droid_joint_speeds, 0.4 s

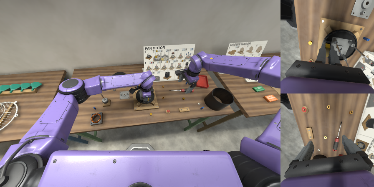R joints 123 46 37 95 92 74 -93, 531 -303 171, -1 0 -100, 97 26 -1, 94. L joints 78 12 86 87 48 100 142, 465 -35 111, 0 0 -100, 99 12 0, 15. Torso joints 832. Base. Head 0 57. Camera 120 0 714, 54 0 -84, 0 -100 0

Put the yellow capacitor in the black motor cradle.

[0.00, 0.00, 0.00, 0.00, 0.00, 0.00, 0.00, 0.00, 0.03, -0.08, -0.14, 0.04, -0.21, 0.00, 0.18, 1.00, 0.000, 0.000, 0.000, 0.000, 0.00, 0.00]
